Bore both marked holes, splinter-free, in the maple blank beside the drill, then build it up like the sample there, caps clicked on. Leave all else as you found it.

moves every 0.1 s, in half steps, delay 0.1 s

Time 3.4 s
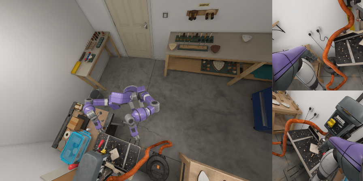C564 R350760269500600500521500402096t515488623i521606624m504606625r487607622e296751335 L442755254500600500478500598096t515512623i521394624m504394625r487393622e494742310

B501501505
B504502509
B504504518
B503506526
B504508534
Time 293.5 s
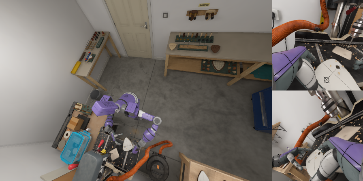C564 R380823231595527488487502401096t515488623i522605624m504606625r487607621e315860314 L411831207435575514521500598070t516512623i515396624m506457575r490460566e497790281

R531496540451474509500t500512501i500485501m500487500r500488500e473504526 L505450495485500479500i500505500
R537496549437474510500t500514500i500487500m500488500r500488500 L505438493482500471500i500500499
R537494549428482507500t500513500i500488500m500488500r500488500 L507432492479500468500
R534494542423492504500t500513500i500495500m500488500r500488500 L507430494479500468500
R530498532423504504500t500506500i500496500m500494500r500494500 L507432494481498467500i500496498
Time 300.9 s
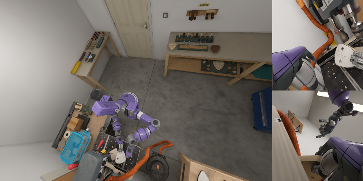C564 R382817199497499400572431499013t516529624i523557626m504558625r488558621e338861310 L418792202492597475529526592056t516502625i515404626m506457574r490460566e491779270

R502502498503516563500e513496493
R500502502505514562500e490494482
R504500507505512560500e469490472
R507500513505510562500e446482458
R508502517508506564500e432472449
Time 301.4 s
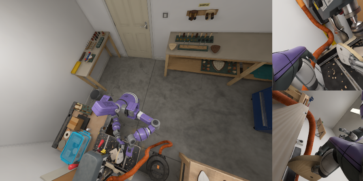C564 R383817199486497401596475487013t516529624i523557626m504558625r488558621e337859307 L418792202492597475529526592056t516502625i515404626m506457574r490460566e491779270

R508504519508502564500e440466448
R509504523508500564500e456464450
R512504528508498564500e469464451
R513504530507496562500e476462454
R513504532506492564500e480460455
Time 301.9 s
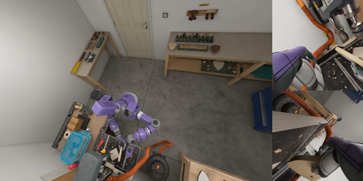C564 R385818206486495401592538485013t516529624i523557626m504558625r488558621e322849292 L418792201492597475529526592056t516502625i515404626m506457574r490460566e491779270

R511506532505490562500
R512510534503488563500
R514510536501486563500
R514512538499484562500
R514512538497484562500
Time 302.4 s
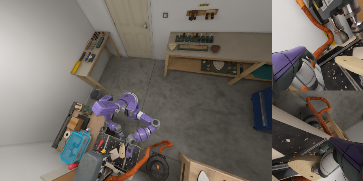C564 R389820214498494400562578494013t516529624i523557626m504558625r488558621e319841283 L418792201492597475529526592056t516502625i515404626m506457574r490460566e491779270

R512516538495484560500
R514516538492482559500
R514516536491482555500
R510514528493486544500t503534485i496477489r500497499
R505508515495492526500
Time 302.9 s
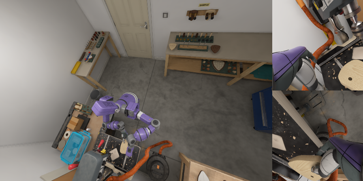C564 R393825225519493402509599494013t516529624i523557626m504557625r488557621e319830275 L418792202492597475529526592056t516502625i515404626m506457574r490460566e491779270

hold
hold
R500500500
L500504500500500502500
R500506502 L498518502506500511500
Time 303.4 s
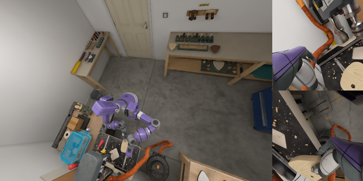C564 R394826226522493403501600493013t517529624i523557626m504557625r488557621e319829275 L418792201492597475529526592056t516502625i515404626m506457574r490460566e491779270

R502512502500498500500 L499536504512500520500
R504518501498496500500 L499550506518500525500
R504520501498494498500 L497558507521500530500
R503522503498494498500 L495560507521500532500
R503524503 L495562507522502534500
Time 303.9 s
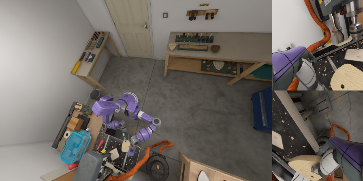C564 R395830227525492404502600492013t517529624i523557626m504557625r488557621e317831277 L416805204470595490524517596056t516502625i515404626m506457574r490460566e494785276

R503524503498496500500 L498562509521502532500
R502522502498496500500e492514512 L499562506521500532500
R502522500t502534485i496476488 L497562507521500532500
R500518500500498500500 L495560507519500533500
R500514500 L495556507518500529500
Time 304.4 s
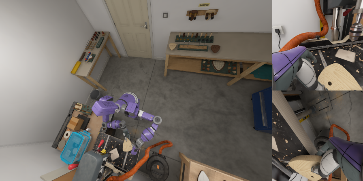C564 R395835227528491404502600491013t517529624i523557626m504557625r488557621e316834279 L414819206446584506521506597056t516502625i515404626m506457574r490460566e497789281

R500512500t501526491i497482492m500493497r500498500 L497548507515500523500
Rt500509498i499494498m500498499r500499500 L499530504509500514500
Rt500499500i501500500m500501500r500501500
Rt501499500i502501500m500502500r500502500
Rt501499500i501502500m500502500r500502500
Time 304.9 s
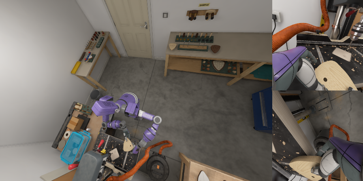C564 R395837227528491404502600492016t516527625i522558626m504558625r488558621e315835280 L413827207434574514521500598056t516502625i515404626m506457574r490460566e498790283

Rt501499500i501503500m500502500r500503500
Rt500496500i500507500m500506500r500506500
Rt499492499i499513499m500511500r500511500
Rt499490500i499515500m500514500r500513500
Rt499495500i499510500r500510500
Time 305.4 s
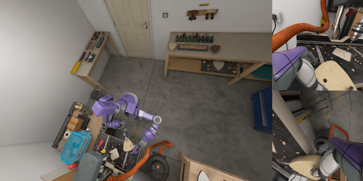C564 R395837227528491404502600492036t516519624i522571626m504570625r487570621e315835280 L413827207435574514521500598056t516502625i515404626m506457574r490460566e498790283

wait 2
Rt500501500
hold
R499500504t500499500i500502500m500502500r500502500
R493498522502500502500t500496500i500504500m500504500r500505500
R487498542506500501500
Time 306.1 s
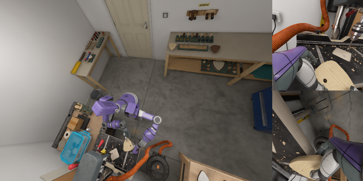C564 R395837227528491404502600492042t515518624i521575626m504576625r487576621e315835280 L413827207435574514521500598056t516502625i515404626m506457574r490460566e498790283

R484496557509500502500
R483496561509500502500
R483496561509500502500
R484496550507502503500
R490498531
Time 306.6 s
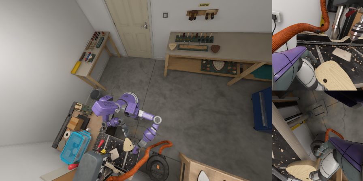C564 R391837241529498404501600498049t515514624i521579626m504579625r487580621e313837282 L413827207435574514521500598056t516502625i515404626m506457574r490460566e498790283

hold
R500500500
hold
R500498500501502496500t500498500i500502500m500502500r500501500
R496494501501514475500t500493500i500508500m500507500r500507500
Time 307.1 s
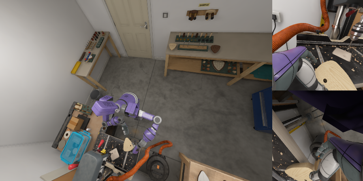C564 R390836245528500404500600500050t515514624i521579626m504579625r487580621e314838282 L413827207435574514521500598056t516502625i515404626m506457574r490460566e498790283

R492490500500528453500t500487500i500513500m500513500r500513500
R488486501501538436500t500484500i499516500m500516500r500515500
R486484501502544426500t500482499i499516499m500517500r500517500
R488484503503544420500t500485498i500511499m500515500r500515500
R490486502505542417500i500508498
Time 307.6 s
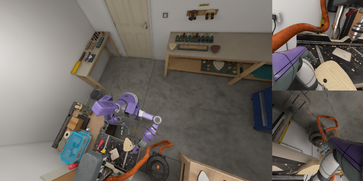C564 R386833245497495400548588494091t515494624i521600626m504600626r487600622e316847290 L413827207435574514521500598056t516502625i515404626m506457574r490460566e498790283

R492488502504538415500
R494490501506534415500t500499500
R496492501510530414500
R500494500510526414500i500501500
R502496500513522411500
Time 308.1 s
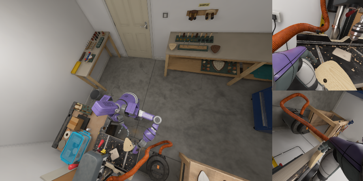C564 R383831245469517407592532475096t515488623i521605624m504607626r487607621e323859307 L413827207435574514521500598056t516502625i515404626m506457574r490460566e498790283

R505496497516520413500
R507496496520516414500
R507496494524514413500
R507498494528510412500
R507498492531508416500e512506528
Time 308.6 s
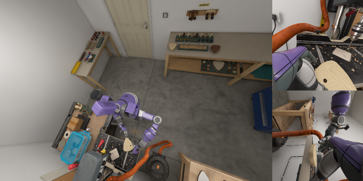C564 R385831245483555418584464459096t515488623i521606624m504607626r487607621e332865324 L413827207435574514521500598056t516502625i515404626m506457574r490460566e498790283

R506498490535508417500e478500494
R504498489539506418500e454494475
R501498485544504419500e444492469
R499494484546504418500e440488468
R494492483549504424500e440484468
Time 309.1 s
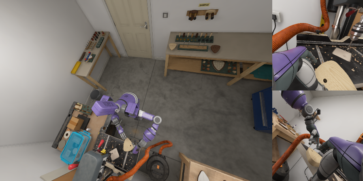C564 R388832243531575442540434436096t515488623i521606624m504607626r487607621e327865323 L413827207435574514521500598056t516502625i515404626m506457574r490460566e498790283

R489492480553504425500e436480467
R484490475556504427500e432476468
R480488472558504428500e457484479
R477482468559504430500e471486482
R474482463560504430500e483490485
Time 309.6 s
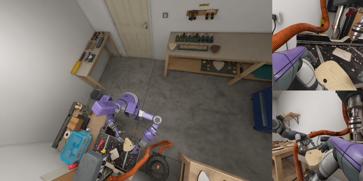C564 R386828238577559475500462408096t515488623i521606624m504607626r487607621e312860315 L413827207435574514521500598056t516502625i515404626m506457574r490460566e498790283

R471480461556504437500e493492485
R477484468546504449500e487490486 L500504500t500505499i500496499
R492502481523502473500e485494497 L499518504497498503500t500506499i500494499
R505520493503502493500 L497534507491494504500
R516526501493500504500 L494538510491494504500
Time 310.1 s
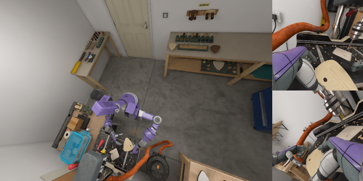C564 R382825231595528489489501401096t515488623i521606624m504607626r487607621e308857312 L413829208434574512520502598063t516506624i515399625m506457574r490460566e498790283

R521518502491500504500 L490530510493496504500
R515512501 L491518508
L495506503498498502500
hold
L500500500500500500500
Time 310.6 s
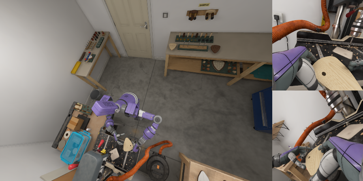C564 R385828231595530488489496401096t515488623i521606624m504607626r487607621e310859314 L411834209431573506517508598065t516508624i515398625m506457574r490460566e498791285

hold
hold
R502502500 L496502501
R504504499 L492502502t500495501i500505501
R506504499 Lt500493501i500507501
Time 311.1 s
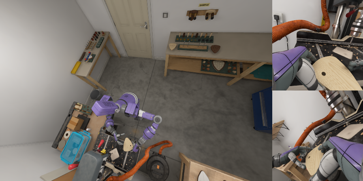C564 R386829231595530488489496401096t515488623i521606624m504607626r487607621e310859314 L411835209432573506517507598064t516507624i515399625m506457574r490460566e498791285

R506502499 Li500507500
Lt499500500i500501500
Lt500497501i500503501m500500499
Lt500492501i500508502m500500497r500500498
R502500500r500499500 Lt500489502i500511502r500500497
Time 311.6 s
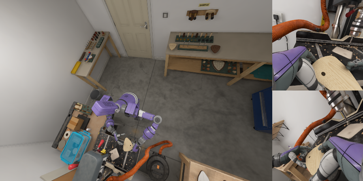C564 R386829231595530488488496401096t515488623i521606624m504607626r487607621e311859314 L410835209432573506517507598058t515503625i515404626m506457574r490460566e498791285

Lt501490501m500500497r500500497
Lt502491501i501509501m500500497r500500497
R502492500503500497500r501498501 L498494500504500499500m500500497r500500497
R502484500507500496500 L498486500507500496500t503492501m500500497r500500497
R502478500509498496500r501497501e495490478 L498480500509500496500t504492501m500500497r500500497
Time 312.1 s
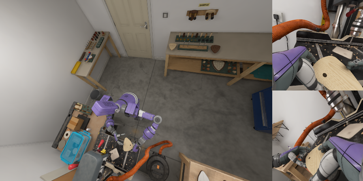C564 R386828231595529487488497401096t515488623i521606624m504607626r487609621e311859314 L411834209432573507517506598051t513499625i515409627m506457569r490460561e498791285

R502478498509498496500r501496501e487486476 L496482501509500496500m500500497r500499497
R500484500505498497500 L496488499m500500497
Rr502496502 Lm500500497
R504498501 Lm500499498r500499499
L498498500t504497500i500501500r500498499
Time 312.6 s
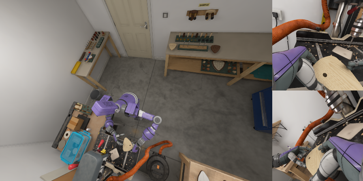C564 R386825230595528489488503401096t515488623i521606624m504607626r487608622e310857310 L411831209434575511517501599051t513498625i515409627m506456564r490459557e498790283

R502498500500498498500r502496501 L493498497500502500500m500499501r500499501
R486500491500504498500 L471498480500512500500m500500502
R468500482500510498500r502496501 L448500460500522502500m500500503r500501502
R458502476500514498500 L433502447502528500500e455482405
R456500475500516500500 L429502444500530500500t505495501i501504500r500500501e442480402
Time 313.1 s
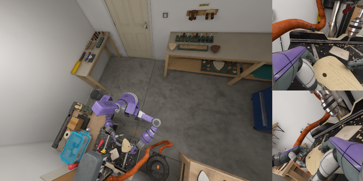C564 R381825228595528483482503402096t515488623i521606624m504607626r488607622e309858311 L404831204436574518527500596052t513499625i514408626m506456566r490458558e495789276

R458500474500518500500r501496501 L427500444500530500500
R458500474498518498500 L427502444500530500500
R457500472498516498500 L425500445498530500500i500503500
R459502472500516500500 L423500445498530500500
R459500470500516500500 L421502446500530500500
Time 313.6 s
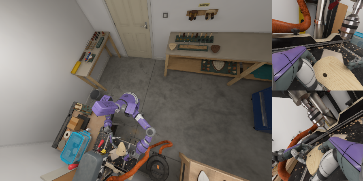C564 R369825220590528468466503406096t515488623i521606624m504607626r487606622e309858313 L387832191444575535553500585052t513499625i514409626m506456567r490458559e477787252

R460502468500518498500r501497500 L421502448500530502500
R462502467500516498500 L423504449500528502500
R467504470500514498500 L427506454500526500500
R477512480498510498500 L449514472500518500500
R492520491 L476520491
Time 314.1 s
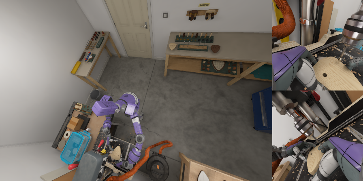C564 R358826212584528454451504413096t515488623i521606624m504607626r487606621e310859313 L369833178455574549573500568051t513499625i514410626m506456567r490458559e447793235

R503514497r502498501 L492516502
Rr502499501
R504502499500498500500
hold
Rr500499501
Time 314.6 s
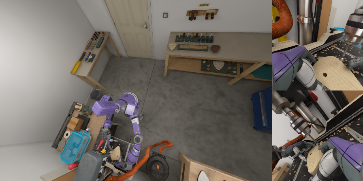C564 R358829212583528453450503414096t515488623i521606624m504607626r489607622e311860315 L368835177455574549574500567051t514499625i514410626m506456567r490458559e442795234

Lt503496500i500501500
Lt501499500
R503500497 Lt500501500i500499500
Rr499498501 L496502501t500501500
Lt501501500i500498500
Rr499498500 Lt501502501i500498500
Lt502505500i501492500m500500501r500500501
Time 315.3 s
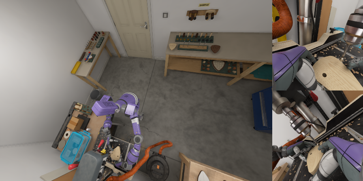C564 R358829212584528453450503413096t515488623i521606624m504607626r488607622e311860314 L368835177455574550574500567055t512502624i513407626m506456567r490458559e441795234

Lt503509498i501489498m500501504r500501504
Lt503509497i501491498m500501505r500501505
Lt503508498i501496499m500500505r500501505
Rr500501500 Lt501503500m500500504
Rr500502500 Lt500499501
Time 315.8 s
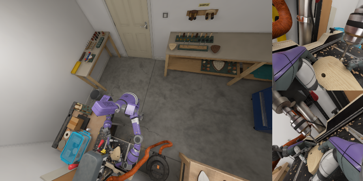C564 R358829212584528453451503413096t515488623i521606624m504607626r487605622e311859314 L367835178455574550574500567070t515513622i515399625m506457572r490459564e442795234

Li500498499r500500501
hold
hold
R498500502
R497500505
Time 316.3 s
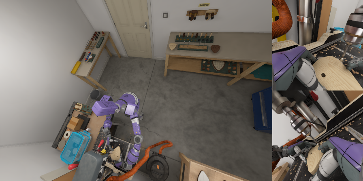C564 R358829212584527454451503413096t515488623i521606624m504607626r487607622e311859314 L367835177455574549574500567069t516512623i515399625m506457574r490459566e442795234

R493500506 L504500501500498500500
R490496508 L508498500500494500500t499496501i500499500
R486482513500496500500 L512498499500494500500
R481466518500494500500 L510496500500494500500t500494501i500501500
R469460529e456482503 L506498501t500493500i500504500
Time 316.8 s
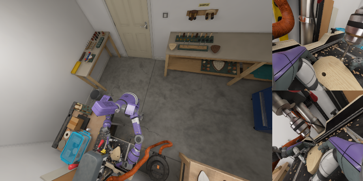C564 R356827214585528454452503412096t515488623i521606624m504607626r487607622e308859315 L369835177453574548572500570067t515509624i515398625m506457574r490459566e444794235

R468460540500498500500e458484513 Li500505500
R501460545 Lt500497501i500503501
R547456545500500500500 Lt500492501i500509501m500500498r500500498
R576452539498502502500 Lt500499500i500501500m500500501r500501500
R582444531499504504500e529486443 Lt500501499m500500501
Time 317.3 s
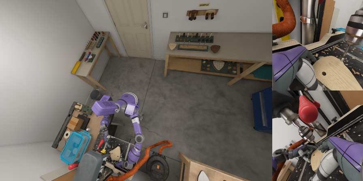C564 R355817224585528456453503412096t515488623i521606624m504607626r487607622e304857315 L369835178453574547571500571055t515501625i515405626m506457574r490459565e446794235

R567426524497504505500e496458417 Lt500501500i500498500m500500501r500500501
R543412517497506505500e482434398 Lt500502500i500499500
R527400513497506507500e473408387
R518396508497508507500e464382391
R512394508495508507500e460364402
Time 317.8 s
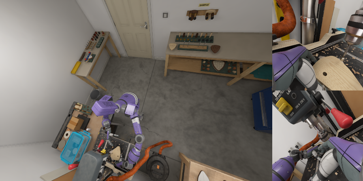C564 R370796230581530451448499414096t515488623i521606624m504607626r487607622e305845293 L369835177453574547571500571056t515501625i515405626m506457574r490460566e446794235

R510392506495508507500e465350415
R509392502498506509500e479352433
R507396496497506507500e488360454
R500414482497504505500e492398473
R491432469e495438487
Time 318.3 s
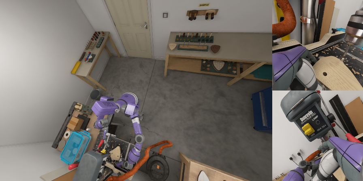C564 R373769230576534444443493418096t515488623i521606624m504607626r487607622e298808273 L369835177453574547571500571056t515502625i515405626m506457574r490460566e446794235

R492448473e493450495
R497456486e488448501
R499466496e492460502
R498470500e500470500
R498480500
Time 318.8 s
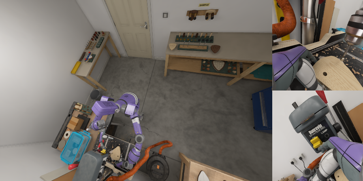C564 R372756225575535444442492419096t515488623i519605624m504607626r487607622e296793272 L370835177453574547571500571056t515502625i515405626m506457574r490460566e446794235

R498492500i503503499
R503500512
R504500526
R507500531
R507500531
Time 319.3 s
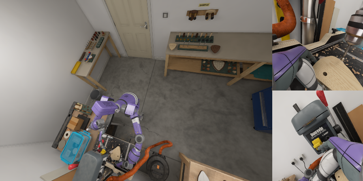C564 R372753229575534443442492419096t515488623i521606624m504607626r487607622e296791271 L369835177453574547571500571056t515502625i515405626m506457574r490460566e446794235

R506500519
hold
R500502500
hold
hold
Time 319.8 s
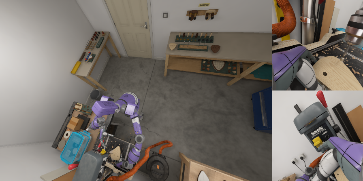C564 R373753232575534443442492419096t515488623i521606624m504607626r487607622e297790271 L369835177453574547571500571056t515502625i515405626m506457574r490460566e446794235

hold
hold
R500500500
hold
hold
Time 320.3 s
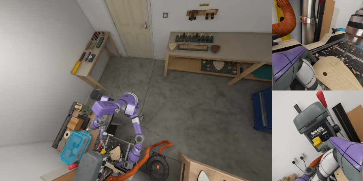C564 R373753232575534443442492419096t515488623i521606624m504607626r487607622e297790271 L369835177453574547571500571056t515502625i515405626m506457574r490460566e446794235

hold
hold
hold
hold
hold
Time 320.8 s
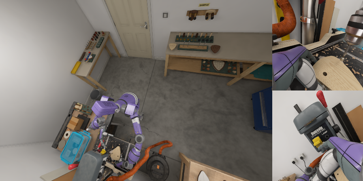C564 R373753232575534443442492419096t515488623i521606624m504607626r487607622e297790271 L369835177453574547571500571056t515502625i515405626m506457574r490460566e446794235

hold
hold
hold
hold
hold
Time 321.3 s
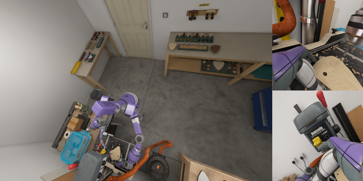C564 R373753232575534443442492419096t515488623i521606624m504607626r487607622e297790271 L369835177453574547571500571056t515502625i515405626m506457574r490460566e446794235

hold
hold
hold
hold
hold
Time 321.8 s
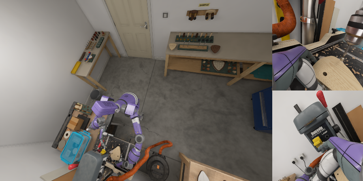C564 R373753232575534443442492419096t515488623i521606624m504607626r487607622e297790271 L369835177453574547571500571056t515502625i515405626m506457574r490460566e446794235

hold
hold
hold
hold
hold
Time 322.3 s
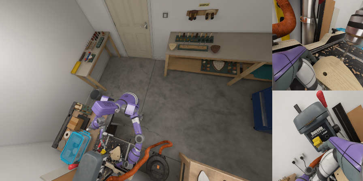C564 R373753232575534443442492419096t515488623i521606624m504607626r487607622e297790271 L369835177453574547571500571056t515502625i515405626m506457574r490460566e446794235

hold
hold
hold
hold
hold
